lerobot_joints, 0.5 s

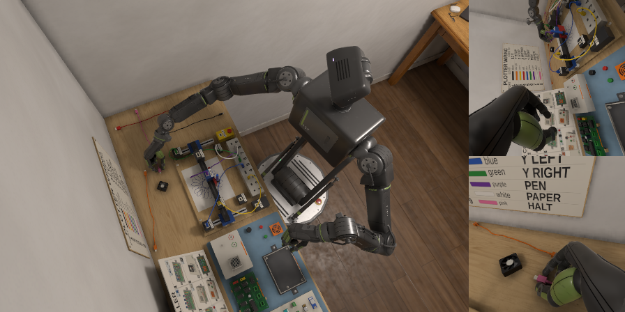R joints 43 45 -38 52 93 -40 3, 635 -379 13, 17 59 -79, 97 -26 1, 7, tips 17 30 124, 16 61 125, 7 44 69, -10 40 61, -21 39 55. L joints 29 48 -2 131 66 -84 -46, 457 247 246, 65 17 -74, -26 96 0, 7, tips 15 -31 124, 15 -63 125, 6 -43 74, -10 -40 66, -21 -39 60. Torso joints 460. Base. Camera 724 214 1424, -26 -28 -92, -78 63 3
{"right_j1.pos": 43.4, "right_j2.pos": 45.1, "right_j3.pos": -38.2, "right_j4.pos": 52.0, "right_j5.pos": 93.1, "right_j6.pos": -40.1, "right_j7.pos": 3.3, "right_grip.pos": 8, "right_thumb_x.pos": 17.3, "right_thumb_y.pos": 30.0, "right_thumb_z.pos": 124.2, "right_index_x.pos": 15.5, "right_index_y.pos": 60.7, "right_index_z.pos": 124.9, "right_middle_x.pos": 6.6, "right_middle_y.pos": 43.9, "right_middle_z.pos": 68.6, "right_ring_x.pos": -9.6, "right_ring_y.pos": 40.3, "right_ring_z.pos": 60.9, "right_little_x.pos": -21.4, "right_little_y.pos": 39.4, "right_little_z.pos": 55.0, "left_j1.pos": 29.0, "left_j2.pos": 48.1, "left_j3.pos": -2.5, "left_j4.pos": 130.7, "left_j5.pos": 66.1, "left_j6.pos": -83.9, "left_j7.pos": -46.3, "left_grip.pos": 8, "left_thumb_x.pos": 15.1, "left_thumb_y.pos": -30.8, "left_thumb_z.pos": 123.9, "left_index_x.pos": 15.2, "left_index_y.pos": -63.1, "left_index_z.pos": 125.3, "left_middle_x.pos": 6.2, "left_middle_y.pos": -43.3, "left_middle_z.pos": 74.1, "left_ring_x.pos": -9.6, "left_ring_y.pos": -40.3, "left_ring_z.pos": 65.8, "left_little_x.pos": -21.4, "left_little_y.pos": -39.3, "left_little_z.pos": 59.6, "t1.pos": 460.1, "forward.pos": 0.0, "left.pos": 0.0, "turn_left.pos": 0.0}

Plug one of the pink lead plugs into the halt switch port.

{"right_j1.pos": 41.3, "right_j2.pos": 44.7, "right_j3.pos": -35.7, "right_j4.pos": 51.4, "right_j5.pos": 96.6, "right_j6.pos": -39.7, "right_j7.pos": 1.7, "right_grip.pos": 11, "right_thumb_x.pos": 16.4, "right_thumb_y.pos": 29.4, "right_thumb_z.pos": 124.4, "right_index_x.pos": 14.5, "right_index_y.pos": 65.4, "right_index_z.pos": 126.2, "right_middle_x.pos": 6.6, "right_middle_y.pos": 43.8, "right_middle_z.pos": 68.1, "right_ring_x.pos": -9.7, "right_ring_y.pos": 40.3, "right_ring_z.pos": 60.3, "right_little_x.pos": -21.0, "right_little_y.pos": 39.4, "right_little_z.pos": 55.1, "left_j1.pos": 29.1, "left_j2.pos": 48.0, "left_j3.pos": -2.6, "left_j4.pos": 130.7, "left_j5.pos": 66.0, "left_j6.pos": -83.9, "left_j7.pos": -46.3, "left_grip.pos": 8, "left_thumb_x.pos": 15.2, "left_thumb_y.pos": -30.9, "left_thumb_z.pos": 123.9, "left_index_x.pos": 14.9, "left_index_y.pos": -62.9, "left_index_z.pos": 125.2, "left_middle_x.pos": 6.1, "left_middle_y.pos": -43.4, "left_middle_z.pos": 74.3, "left_ring_x.pos": -9.6, "left_ring_y.pos": -39.5, "left_ring_z.pos": 65.3, "left_little_x.pos": -21.2, "left_little_y.pos": -39.4, "left_little_z.pos": 59.6, "t1.pos": 460.0, "forward.pos": 0.0, "left.pos": 0.1, "turn_left.pos": 0.0}
